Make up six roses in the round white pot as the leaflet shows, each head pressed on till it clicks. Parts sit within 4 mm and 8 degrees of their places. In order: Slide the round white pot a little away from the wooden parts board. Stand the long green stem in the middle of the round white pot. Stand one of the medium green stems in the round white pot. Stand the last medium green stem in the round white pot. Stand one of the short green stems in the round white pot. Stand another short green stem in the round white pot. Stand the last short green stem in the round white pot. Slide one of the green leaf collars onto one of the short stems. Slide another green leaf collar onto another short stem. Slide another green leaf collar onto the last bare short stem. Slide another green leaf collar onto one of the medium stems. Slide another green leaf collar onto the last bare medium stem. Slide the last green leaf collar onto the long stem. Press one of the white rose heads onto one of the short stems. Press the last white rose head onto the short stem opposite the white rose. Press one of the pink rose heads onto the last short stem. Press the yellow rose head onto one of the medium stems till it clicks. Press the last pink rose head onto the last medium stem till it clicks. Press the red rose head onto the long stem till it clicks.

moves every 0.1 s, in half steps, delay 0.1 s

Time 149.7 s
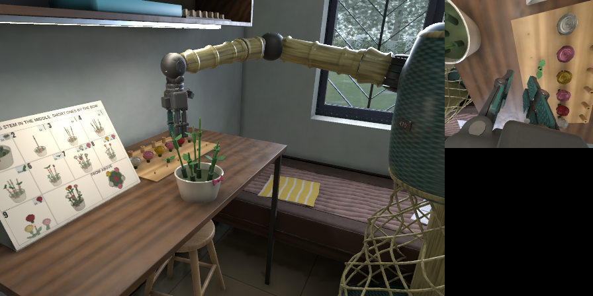C520 R460589529504600496440506580031e551517606

R456560536505480507500e490532488
R474550522503486507500e493528495
R488538510501492504500e498520500
R496516501
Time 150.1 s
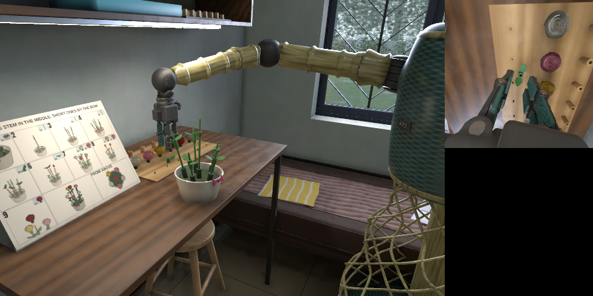C520 R450603537501600500427501569031e548524603

R500504500
hold
hold
R502514498
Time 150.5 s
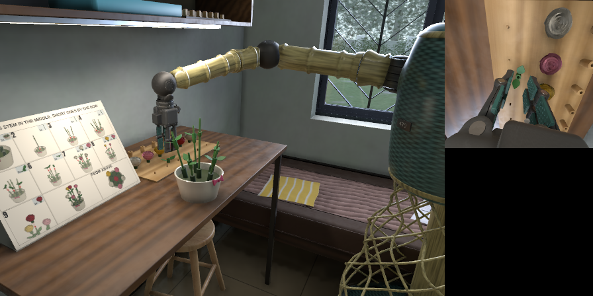C520 R450604537500600500427500568031e548524603

R504530499500504500500
R504538501
R500536500
R500532500500502500500e496522497
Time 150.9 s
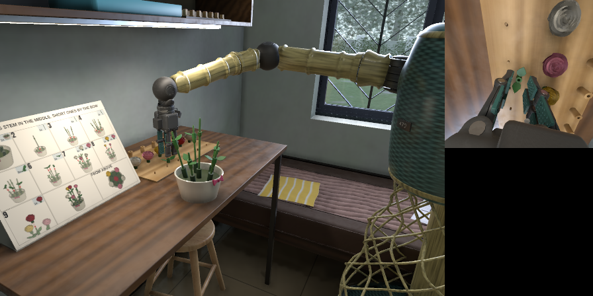C520 R450610537500600500428500570031e548526603

R502526498
R502516498
hold
hold
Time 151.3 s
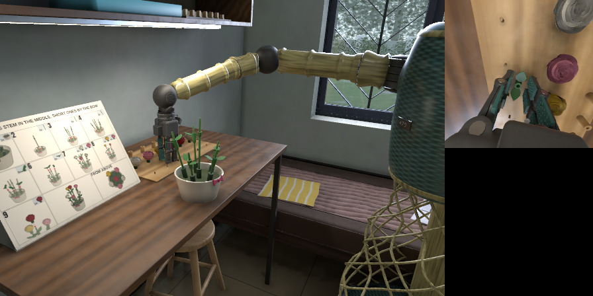C520 R450616538500600500429500570031e548529602

hold
hold
R500498500500500500469
hold
hold
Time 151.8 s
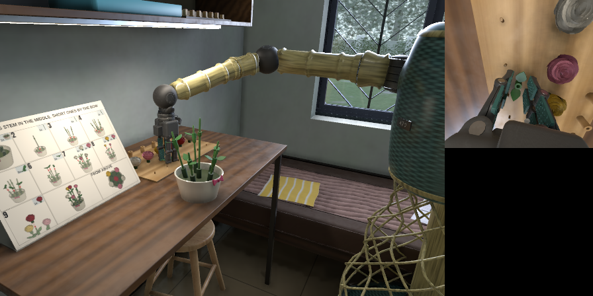C520 R450615538500600500429500570030e548529603

hold
R500490498
R500472498
R509450495502508500500
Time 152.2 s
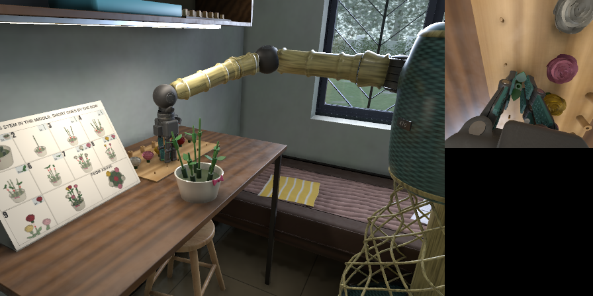C520 R450615537500600500429500570019e548529603

R524434491502518500500e512466516
R541428486500528500500e520462527
R556432478500534500500e523464532
R563440473500536500500e520468527
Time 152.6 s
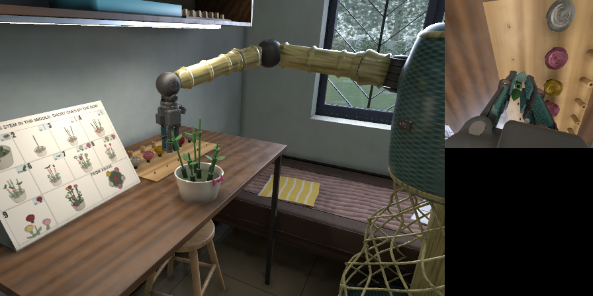C520 R456600535499600500441500580019e552520608

R561450471500536498500
R557456470500538498500
R555462470500538498500
R553466472500536498500
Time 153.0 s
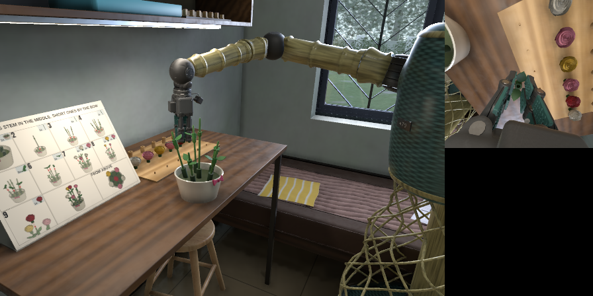C520 R469590529499600500464499593019e555513612

R547466471500536498500e511484510
R545470470500538498500
R541470472500536500500
R539470472500536500500
